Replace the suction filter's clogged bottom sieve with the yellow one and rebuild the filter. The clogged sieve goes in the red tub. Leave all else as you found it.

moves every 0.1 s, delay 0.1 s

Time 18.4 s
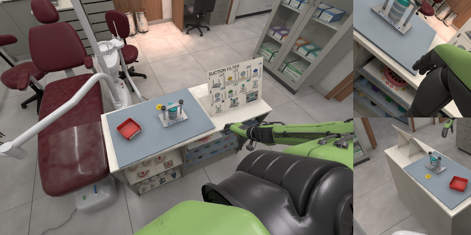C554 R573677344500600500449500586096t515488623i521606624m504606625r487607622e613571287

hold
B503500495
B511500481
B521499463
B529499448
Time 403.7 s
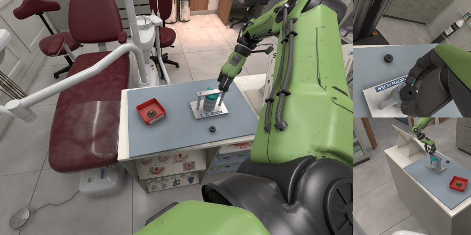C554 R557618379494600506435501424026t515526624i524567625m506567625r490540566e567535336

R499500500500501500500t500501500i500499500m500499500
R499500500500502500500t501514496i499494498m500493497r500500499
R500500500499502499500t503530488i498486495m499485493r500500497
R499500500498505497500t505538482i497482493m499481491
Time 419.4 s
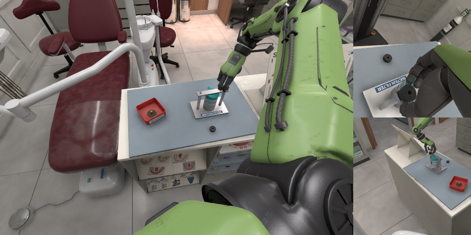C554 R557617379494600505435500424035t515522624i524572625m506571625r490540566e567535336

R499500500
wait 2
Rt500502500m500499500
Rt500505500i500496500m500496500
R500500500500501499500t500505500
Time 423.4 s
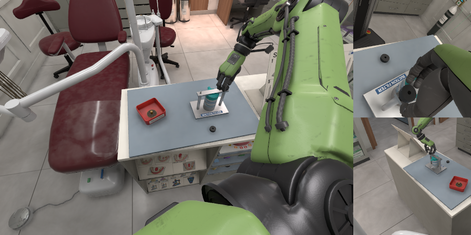C554 R557617379499600503429501430035t515522624i524571625m506571625r490540565e567534336

hold
hold
hold
Rt500504500i500496500m500496500
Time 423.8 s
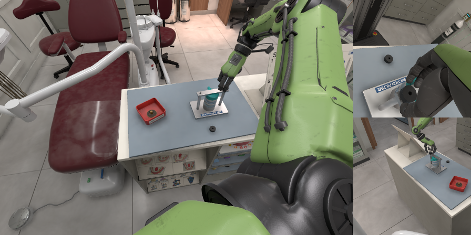C554 R557618378494600505435500424035t515522624i524571625m506572625r490540566e567535336

hold
Rt500504500i500496500m500496500
R500500500500501499500t500503500i500496500m500496500
Rt500503500i500496500m500496500
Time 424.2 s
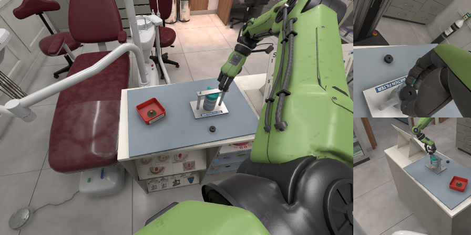C554 R557618378495600505434500425026t515526624i524567625m506567625r490540566e567535336

R499499500500501499500t500503500
R499499500500502499500t501507498i499497499m500497499
R499500500499504498500t503525491i498488496m500489495r500500498
R499500500497511495500t505540481i497480492m499482491r500500497
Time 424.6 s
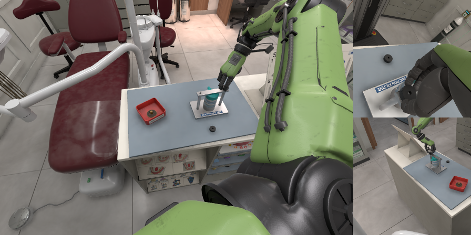C554 R557618379496600505432501426022t515528624i524565625m506565625r490540566e567534336

R498499500495520491500i497480492m499482491
R498499500495528493500i497479492m499482492r500500497
R499499500496532496500t505534485i497482493m500484493r500500497
R500499500496534499500t505529488i498485495m500488495
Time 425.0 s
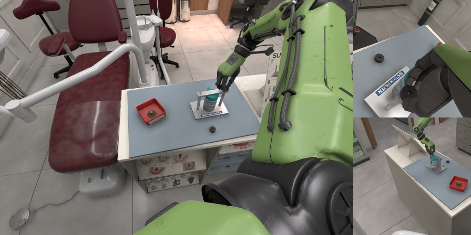C554 R557618379506600496409504458018t513530624i524563625m506563624r490540561e571532333

R500499501495534501500t505525491i498488496m500490496r500501497
R501499501493535502500t505518494i498492498m500493498
R501499501491535502500t504513496i498494498m500495499r500501497
R500500501490532503500t503509498i499495499m500497500r500501497
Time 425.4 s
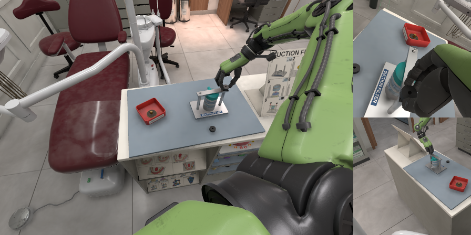C554 R557618379499599484400501509019t515529624i524564625m506563624r490542558e582532327

R500500501490526503500t502508498
R500499500494515502500t501510498r500501499
Rt502509498i499496499m500498500
R499500500
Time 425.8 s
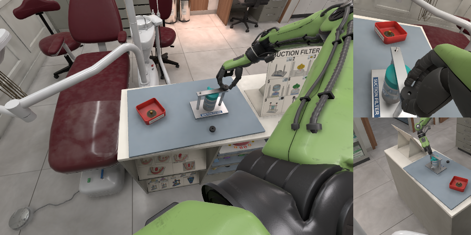C554 R557618379491597476406500534021t514528624i524564625m506563625r490543556e585534325

hold
Rt502511498m500498499
Rt502512497i499495498m500497499
Rt502511498
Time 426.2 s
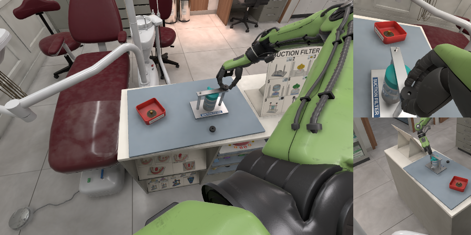C554 R557618379491597476406500533021t515528624i523564625m506563625r490543556e586534325

Rt501504499i500498500m500499500
Rt500499500i500501500m500501500
R499499499503492499500t500498500i500502500m500502500
R498499498507481498500t500497500i500503500m500504500
R498500498510473497500t500496500i500504500m500505500
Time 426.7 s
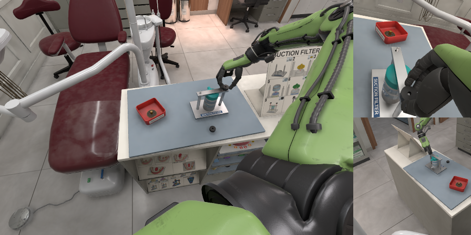C554 R557618379493597478404500529024t514526624i524565625m506564625r490543556e585533325

R499500498510468497500t500495500i500506500m500506500r500499504
R499499498508467498500t501497500r500499505
R499499499506468498500r500499505
R499500499504468499500r500499505
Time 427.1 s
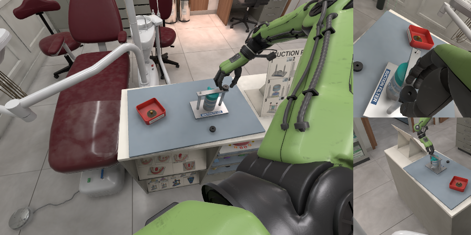C554 R557617379504600491401502484034t514522624i524571625m506571625r490542559e577532330

R500500499503468501500r500499505
R501500499504470504500r500499504
R501500499505472507500
R501500499504482506500
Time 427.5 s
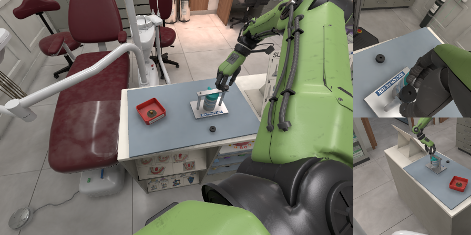C554 R557618379504600500420503440035t515521624i524572625m506571625r490540565e568534335

R500500499502493503500
hold
R500500500
Rt500503500i500498500m500498500
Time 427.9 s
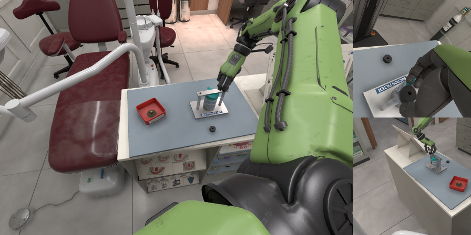C554 R557618379498600504431501428035t515521624i524572625m506571625r490540566e566534336

Rt500505500i500495500m500496500
R500500500500501499500t500505500
Rt500504500i500495500m500496500
Rt500504500i500496500m500496500
R500499500500501500500t500508498i500496499m500497499
